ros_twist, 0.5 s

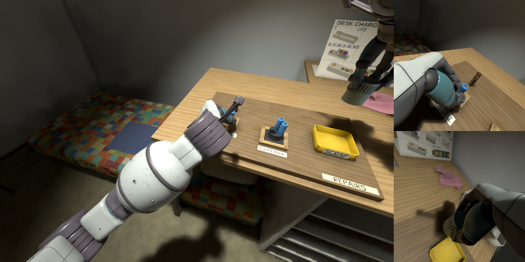R 638 -549 210, -1 1 -100, 9 -100 -1, 48, tips 22 24 153, 31 92 155, 6 93 154. L 709 -186 63, 37 -73 -57, -89 -46 1, 2, tips 21 -42 153, 24 -73 154, 9 -54 85. Base. Camera 260 -10 434, 72 -9 -69, -12 -99 0

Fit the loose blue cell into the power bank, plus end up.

right_twist: {linear: {x: 0.000, y: 0.000, z: 0.000}, angular: {x: 0.00, y: 0.00, z: 0.00}}
right_gripper: {position: 0.033}
right_thumb: {thumb_x: 0.000, thumb_y: 0.000, thumb_z: 0.000}
right_index: {index_x: 0.000, index_y: 0.000, index_z: 0.000}
right_middle: {middle_x: 0.000, middle_y: 0.000, middle_z: 0.000}
left_twist: {linear: {x: 0.000, y: 0.000, z: 0.028}, angular: {x: 0.00, y: 0.00, z: 0.00}}
left_gripper: {position: 0.000}
left_thumb: {thumb_x: 0.000, thumb_y: 0.000, thumb_z: 0.000}
left_index: {index_x: 0.000, index_y: 0.000, index_z: 0.000}
left_middle: {middle_x: 0.000, middle_y: 0.000, middle_z: -0.009}
cmd_vel: {linear: {x: 0.000, y: 0.000}, angular: {z: 0.000}}
